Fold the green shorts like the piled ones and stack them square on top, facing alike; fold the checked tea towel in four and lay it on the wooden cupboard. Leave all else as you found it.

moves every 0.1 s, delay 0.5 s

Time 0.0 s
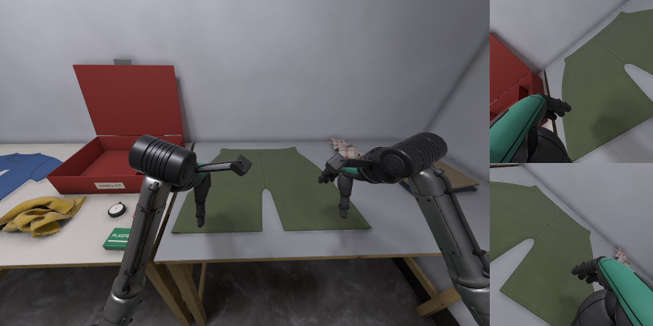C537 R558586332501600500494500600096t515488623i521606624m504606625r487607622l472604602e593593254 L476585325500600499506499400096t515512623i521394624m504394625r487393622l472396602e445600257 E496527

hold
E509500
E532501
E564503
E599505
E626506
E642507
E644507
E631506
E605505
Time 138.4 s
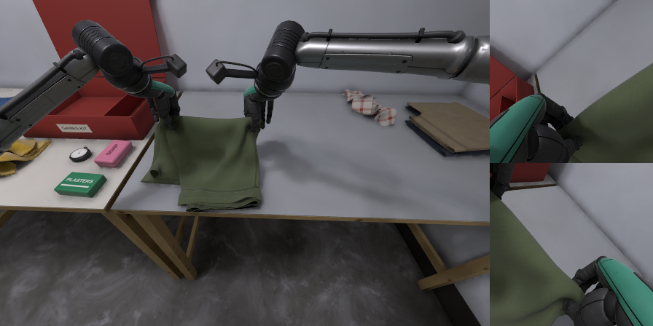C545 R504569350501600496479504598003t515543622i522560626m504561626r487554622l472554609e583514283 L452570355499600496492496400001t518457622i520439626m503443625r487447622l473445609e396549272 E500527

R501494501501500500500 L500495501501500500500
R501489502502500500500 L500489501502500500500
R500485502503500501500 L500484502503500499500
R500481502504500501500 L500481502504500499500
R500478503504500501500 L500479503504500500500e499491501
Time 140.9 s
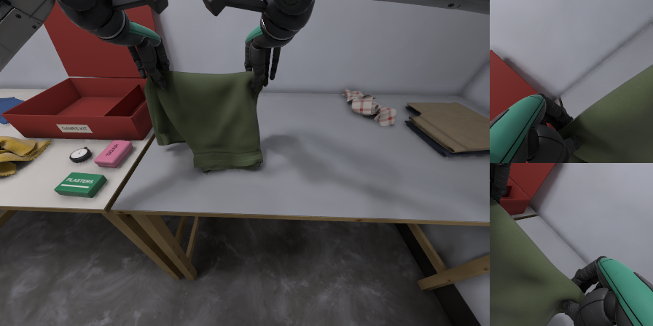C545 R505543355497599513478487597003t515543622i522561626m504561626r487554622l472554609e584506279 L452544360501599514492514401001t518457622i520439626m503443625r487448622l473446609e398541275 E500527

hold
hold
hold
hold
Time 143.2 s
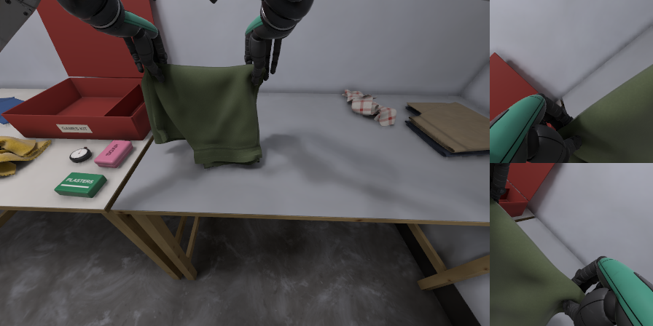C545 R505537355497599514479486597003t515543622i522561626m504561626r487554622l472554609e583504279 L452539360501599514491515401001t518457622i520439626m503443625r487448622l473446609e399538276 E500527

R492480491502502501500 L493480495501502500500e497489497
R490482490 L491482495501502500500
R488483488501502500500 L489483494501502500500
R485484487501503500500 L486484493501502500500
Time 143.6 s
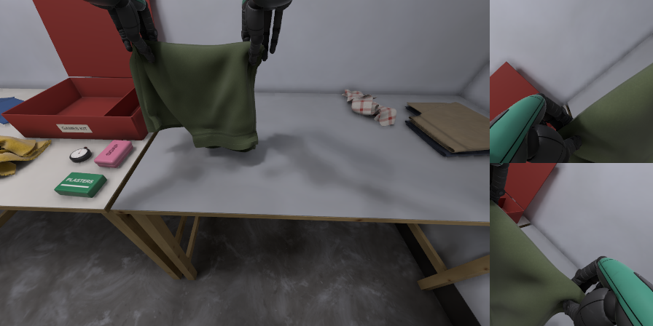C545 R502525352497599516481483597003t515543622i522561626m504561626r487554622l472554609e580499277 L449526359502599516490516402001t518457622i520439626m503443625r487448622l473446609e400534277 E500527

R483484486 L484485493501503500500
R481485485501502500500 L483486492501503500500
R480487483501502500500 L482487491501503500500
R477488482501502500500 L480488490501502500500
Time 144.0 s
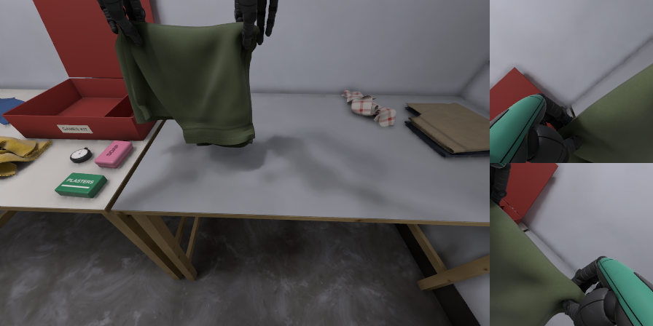C545 R499519349497598518483482597003t515543622i522561626m504561626r487554622l472554609e577495276 L446520357502598518487518402001t518457622i520439626m503443625r487448622l473446609e398530276 E500527

R476489482501502501500e481488495 L478490490501502500500
R476492482501502501500 L478492491501503500500
R478495483501502500500 L480494492
R481495486501502500500 L484495493501502500500
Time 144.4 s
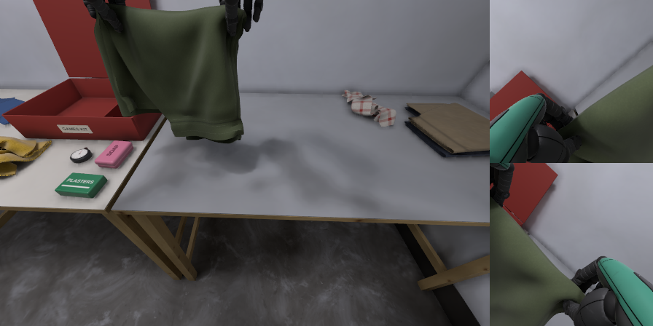C545 R492513344498598519487480597003t515543622i522561626m504561626r487554622l472554609e571491276 L440514355503598519484519403001t518457622i520439626m503443625r487448622l473446609e395529274 E500527

R486497489 L487498494
R493498493 L493499496
hold
hold
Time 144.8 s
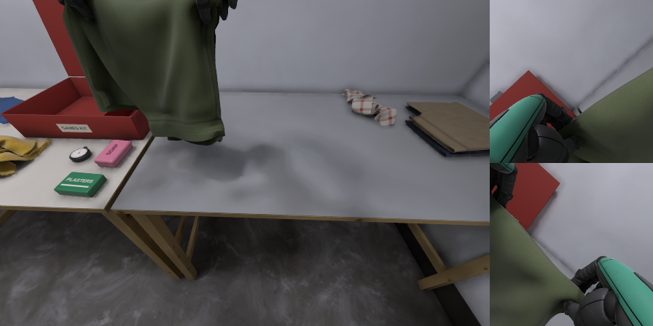C545 R481509335498598521490479597003t515543622i522561626m504561626r487554622l472554609e564487274 L430510351504598520480520404001t518457622i520439626m503443625r487448622l473446609e391529270 E500527

hold
R500499500
hold
B502499496
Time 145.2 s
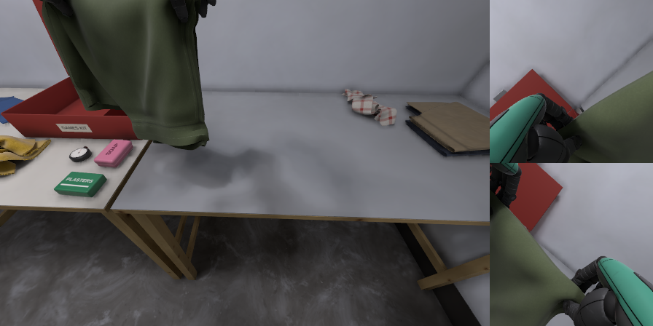C545 R477508333498598521491478597003t515543622i522561626m504561626r487554622l472554609e561486274 L427510349504598520479521404001t518457622i520439626m503443625r487448622l473446609e390529268 E500527

B507497488
B512495478
B517493470
B522491462
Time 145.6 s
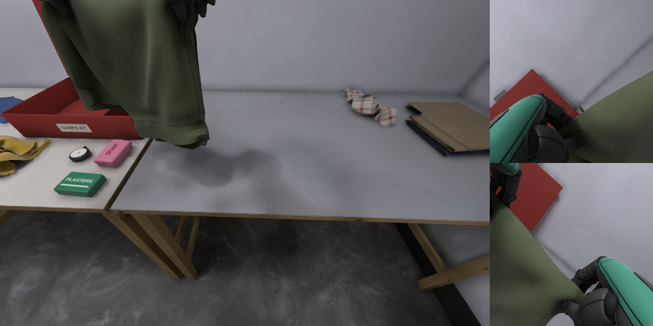C545 R477508333498598521491479597003t515543622i522561626m504561626r487554622l472554609e561486274 L427509349504598520479521404001t518457622i520439626m503443625r487448622l473446609e389529268 E500527

B526488454
B529486447
B532485442
B534484438
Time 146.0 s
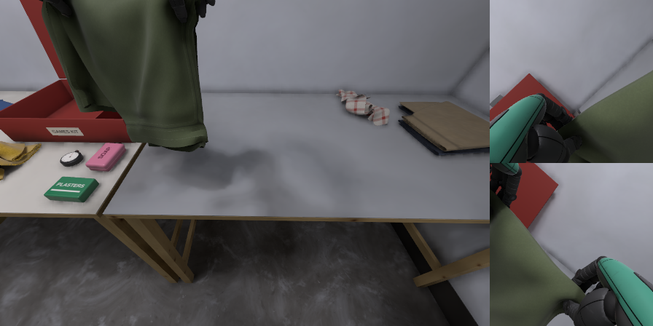C545 R477508333498598522491478597003t515543622i522561626m504561626r487554622l472554609e562486274 L427509349504598521479521404001t518457622i520439626m503443625r487448622l473446609e391529271 E500527

B536483435
B537483433
Lr500501500 B537483433
B536483434
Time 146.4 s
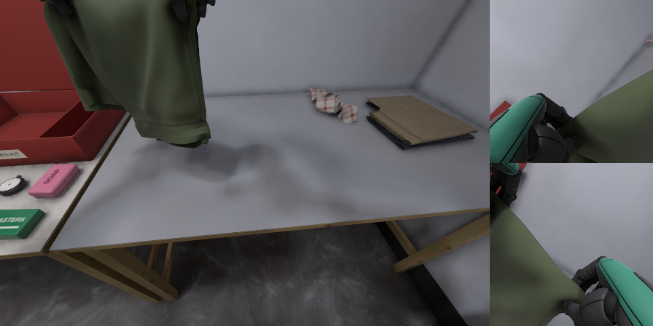C545 R477508333498598521491478597003t514543622i522561626m504561626r487554622l472554609e561486274 L427509349504598520479521404001t519457622i520439626m503443625r487448622l473446609e390529268 E500527

B535483436
B533484439
Rt507535479 B531486444
B528488450
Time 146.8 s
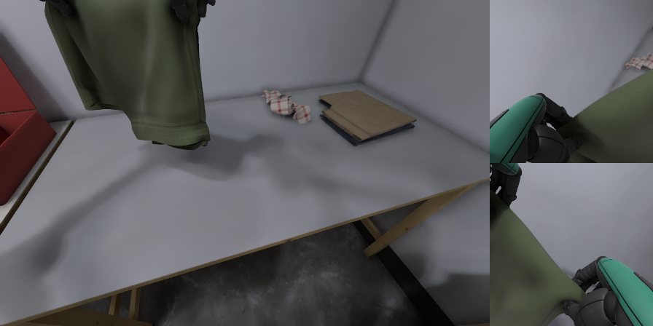C545 R477508333498598521491479597003t514543622i522560626m504561626r487554622l472554609e563486274 L427510349504598520479521404001t519456622i520439626m503443625r487448622l473446609e392529272 E500527

B524489457
Rr501498500 B520491465
B515494473
B510496482
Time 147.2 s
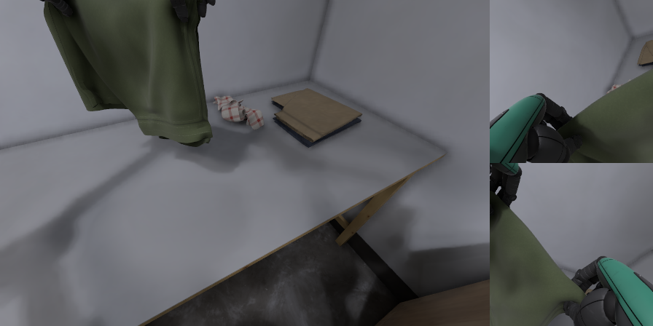C545 R477508333498598521491479597003t513543622i522560626m504561626r487554622l472554609e563486274 L427510349504598520479521404000t519456622i520438626m503443625r487449622l473446609e391529271 E500527

B505498491
hold
B501500498
B502499497
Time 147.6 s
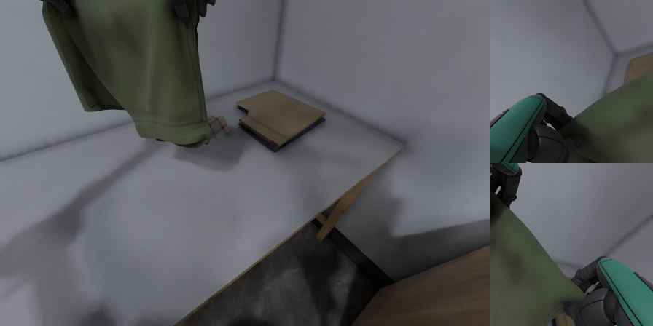C545 R477508333498598521491479597003t513543622i522560626m504561626r487554622l472554609e561486273 L427509349504598520479521404000t520456622i520438626m503443625r487449622l473446609e390529269 E500527

B503498495
B504498493
B505498491
B506498489
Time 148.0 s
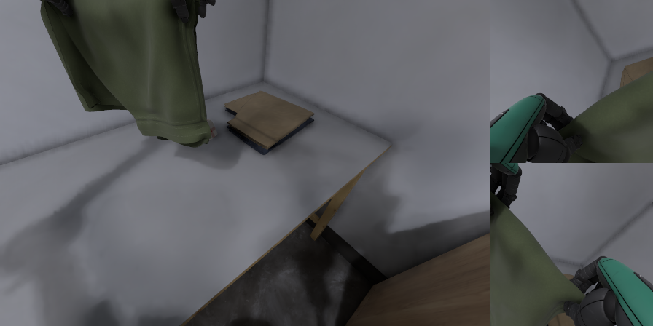C545 R477508333498598521491479597003t513542622i522560626m504561626r487554622l472554609e561486274 L427509349504598520479521404000t520456622i520438626m503443625r487449622l473446609e390529268 E500527

B506497488
B507497487
B508497486
B509496484
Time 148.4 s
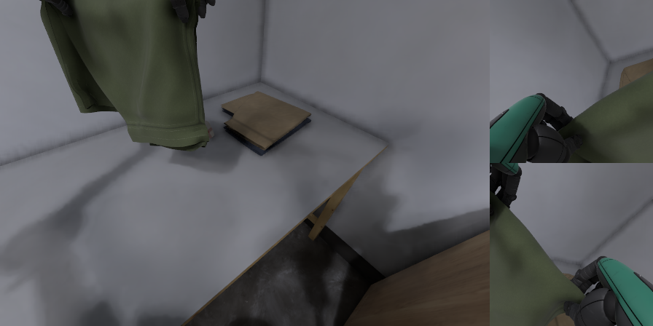C545 R477508333498598521491479597003t513542622i522560626m504561626r487554622l472554609e561486274 L427509349504598520479521404000t520456622i520438626m503443625r487449622l473446609e389529268 E500527

B510496483
B510496483
B510496482
B510495482
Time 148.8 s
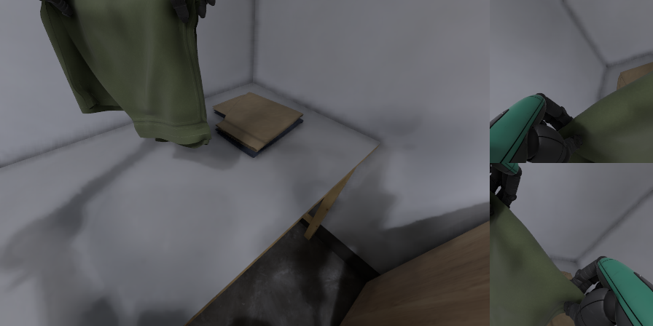C545 R477508333498598521491479597003t513542622i522560626m504561626r487554622l472554609e561486274 L427509349504598520479521404000t520456622i520438626m503443625r487449622l473446609e390529269 E500527

B511496481
B510496481
B510496481
B510495482
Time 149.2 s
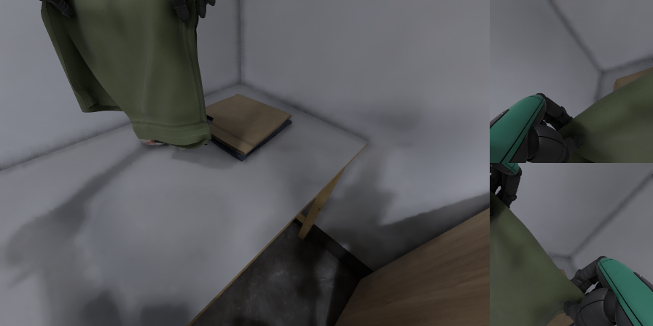C545 R477508333498598521491479597003t513542622i522560626m504561626r487554622l472554609e561486274 L427510349504598520479521404000t520456622i520438626m503443625r487449622l473446609e390529269 E500527

Rl500499500 B510496482
B510496483
B509496484
B509496485
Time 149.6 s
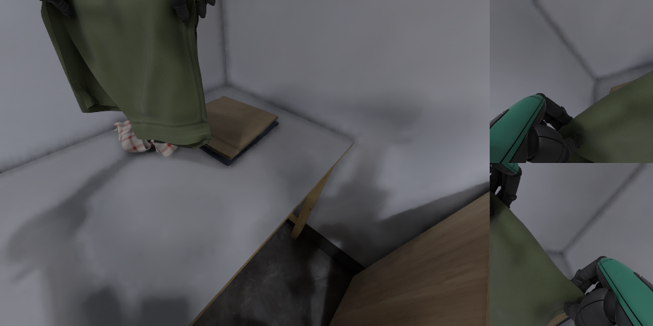C545 R477508333498598521491479597003t512542622i522560626m504561626r487554622l472554609e561486274 L427510349504598520479521404000t520456622i520438626m503444625r487449622l473446609e390529269 E500527

Li500529487 B508497486
B507497487
Li500529487 B506497489
B506498490
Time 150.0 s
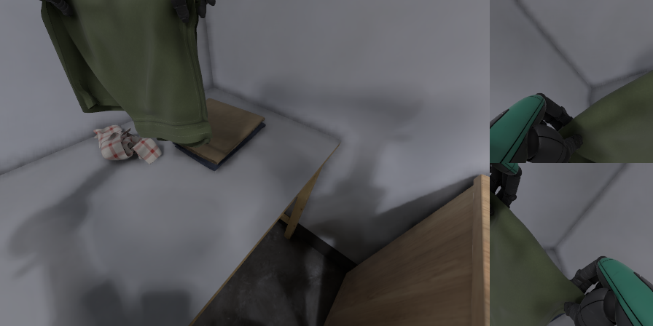C545 R477508333498598521491479597003t512542622i522559626m504561626r487554622l472554609e561486274 L427509349504598520479521404000t520456622i520438626m503444625r487449622l473446609e390529269 E500527

B505498492
B504498493
B503499495
hold
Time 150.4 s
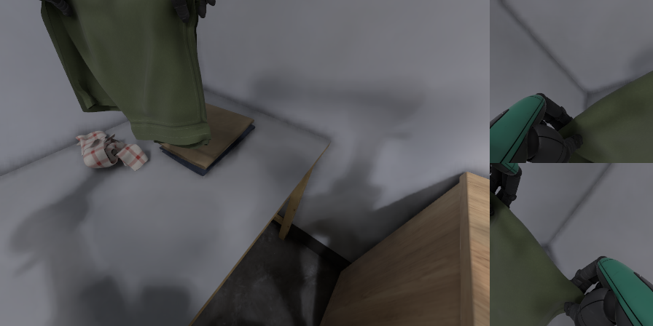C545 R477508333498598521491479597003t512542622i522559626m504561626r487554622l472553609e561486274 L427510349504598520479521404000t520456622i519438626m503444624r487449622l473446609e390529268 E500527

B500500499
B500499499
B501499498
B502499497
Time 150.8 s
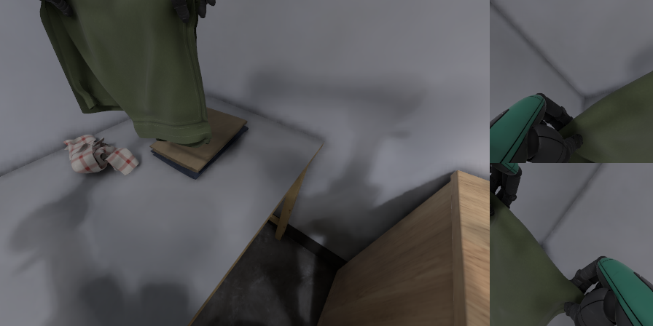C545 R477508333498598521491479597003t512542622i522559626m504561626r487554622l472553609e561486274 L427509349504598520479521404000t520456622i520438626m503444624r487449622l473446609e390529268 E500527

B503499495
B503499494
B504499493
B504498493
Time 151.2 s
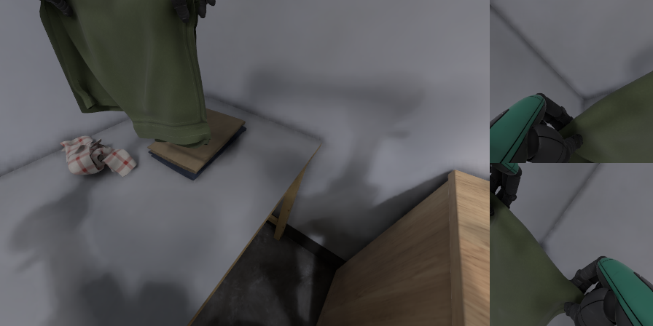C545 R477508333498598521491478597003t512542622i522559626m504561626r487554622l472553609e561486274 L427509349504598520479521404000t520456622i520438626m503444624r487449622l473446609e390529268 E500527

B505498492
B505498491
B505498491
B505498492
